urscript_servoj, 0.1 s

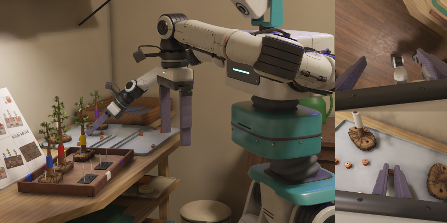R joints 68 90 -107 58 158 -14 -53, 433 -803 26, 68 -31 -67, -41 -91 0, 15. L joints 106 42 -86 109 -74 99 -111, 408 165 231, 0 0 -100, 0 -100 0, 128. Torso joints 362. Base. Camera 853 1406 559, -32 -93 -20, -94 33 -2
servoj([1.1944, 1.5665, -1.8745, 1.0207, 2.7494, -0.2525, -0.9296]) # right
rq_move(226) # right
servoj([1.8496, 0.7337, -1.5057, 1.9075, -1.2900, 1.7359, -1.9362]) # left
rq_move(0) # left
set_torso([0.362])
set_base([0.000, 0.000, 0.0000])

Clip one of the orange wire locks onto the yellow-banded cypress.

servoj([1.2195, 1.6542, -1.7872, 1.1412, 2.3969, -0.2841, -0.6557]) # right
rq_move(254) # right
set_base([0.000, 0.000, 0.0002])
